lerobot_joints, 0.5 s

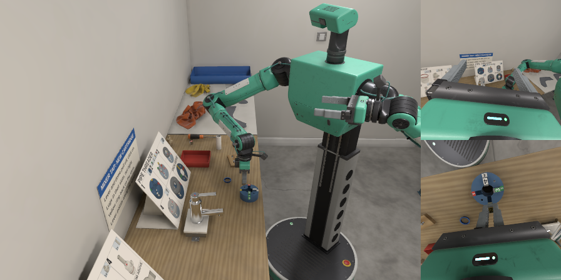R joints 53 42 -84 119 56 -84 -61, 432 -143 956, 3 3 -100, 68 73 4, 11. L joints 37 71 -5 126 -54 44 -27, 483 243 1490, 42 -91 -7, -91 -41 -7, 110. Torso joints 822. Base. Camera 1274 736 1899, -51 -69 -51, -79 61 -4
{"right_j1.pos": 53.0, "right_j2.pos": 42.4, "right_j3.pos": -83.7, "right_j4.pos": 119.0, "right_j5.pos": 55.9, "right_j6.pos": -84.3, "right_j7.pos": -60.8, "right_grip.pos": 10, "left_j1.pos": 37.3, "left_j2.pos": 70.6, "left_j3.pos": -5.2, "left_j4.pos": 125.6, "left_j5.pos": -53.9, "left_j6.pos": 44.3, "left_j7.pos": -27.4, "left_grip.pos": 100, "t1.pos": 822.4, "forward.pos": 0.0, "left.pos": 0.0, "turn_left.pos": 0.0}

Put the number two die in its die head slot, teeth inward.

{"right_j1.pos": 50.9, "right_j2.pos": 41.6, "right_j3.pos": -85.0, "right_j4.pos": 116.4, "right_j5.pos": 53.4, "right_j6.pos": -81.9, "right_j7.pos": -61.5, "right_grip.pos": 0, "left_j1.pos": 37.3, "left_j2.pos": 70.6, "left_j3.pos": -5.1, "left_j4.pos": 125.6, "left_j5.pos": -53.8, "left_j6.pos": 44.3, "left_j7.pos": -27.5, "left_grip.pos": 100, "t1.pos": 822.5, "forward.pos": 0.1, "left.pos": 0.0, "turn_left.pos": 0.0}
